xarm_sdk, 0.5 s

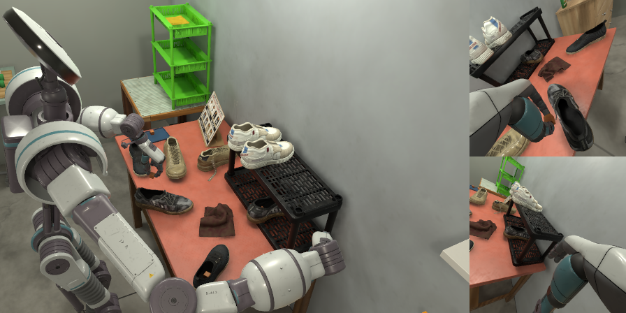R 698 -564 303, 12 13 -98, 70 69 17, 119, tips 21 -12 152, 30 128 154, 6 128 155. L 385 248 165, -13 11 -99, -80 57 17, 4, tips 21 -45 153, 23 -82 155, 9 -56 78. Base. Camera -20 -1189 1399, 40 69 -61, 88 -46 7
right.set_servo_cartesian([697.8, -564.3, 302.6, 170.0, -0.2, 134.9])
right.set_gripper_position(850)
right.move_thumb(20.9, -12.1, 152.3)
right.move_index(29.6, 127.9, 153.8)
right.move_middle(5.7, 128.4, 154.6)
left.set_servo_cartesian([385.4, 248.5, 165.3, 170.4, 0.7, -125.5])
left.set_gripper_position(28)
left.move_thumb(21.3, -45.1, 152.7)
left.move_index(22.8, -82.5, 154.6)
left.move_middle(9.1, -56.3, 78.2)
base.move(0.0, 0.0, 0.0)

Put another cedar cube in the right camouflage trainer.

right.set_servo_cartesian([697.9, -564.2, 302.3, 169.9, -0.2, 134.9])
right.move_thumb(20.9, -12.1, 152.4)
right.move_middle(5.7, 128.7, 154.7)
left.set_servo_cartesian([369.5, 217.6, 136.3, 170.1, 0.4, -127.5])
left.set_gripper_position(0)
left.move_thumb(22.3, -54.2, 149.8)
left.move_index(23.8, -72.8, 152.5)
left.move_middle(9.1, -56.4, 78.1)
base.move(0.1, 0.0, 0.0)
